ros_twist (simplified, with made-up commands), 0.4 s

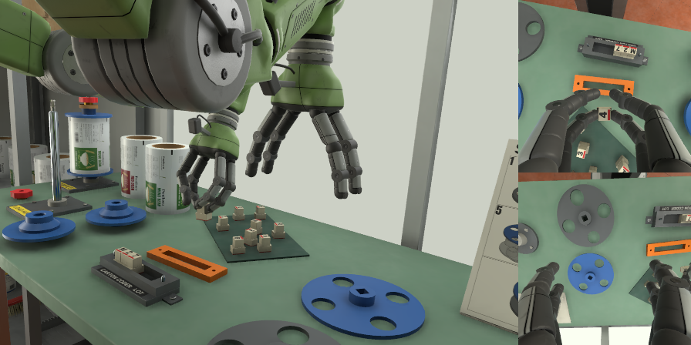R 367 -127 213, 0 0 -100, 0 100 0, 126, tips 18 -74 147, 18 74 147, -18 74 147, -18 -74 147. L 407 121 112, -41 -8 -91, -18 98 -1, 12, tips 18 14 146, 18 -14 146, -18 -15 146, -18 15 147. Base. Camera -105 -446 335, 75 63 -21, 65 -76 5

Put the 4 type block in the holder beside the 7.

right_twist: {linear: {x: -0.001, y: 0.001, z: 0.000}, angular: {x: 0.00, y: 0.00, z: 0.00}}
right_gripper: {position: 0.126}
right_thumb: {thumb_x: 0.000, thumb_y: 0.000, thumb_z: 0.000}
right_index: {index_x: 0.000, index_y: 0.000, index_z: 0.000}
right_middle: {middle_x: 0.000, middle_y: 0.000, middle_z: 0.000}
right_ring: {ring_x: 0.000, ring_y: 0.000, ring_z: 0.000}
left_twist: {linear: {x: -0.156, y: -0.039, z: -0.023}, angular: {x: 0.01, y: 0.01, z: 1.55}}
left_gripper: {position: 0.012}
left_thumb: {thumb_x: 0.000, thumb_y: 0.000, thumb_z: 0.000}
left_index: {index_x: 0.000, index_y: 0.000, index_z: 0.000}
left_middle: {middle_x: 0.000, middle_y: 0.003, middle_z: 0.002}
left_ring: {ring_x: 0.000, ring_y: -0.003, ring_z: -0.001}
cmd_vel: {linear: {x: 0.000, y: 0.000}, angular: {z: 0.000}}
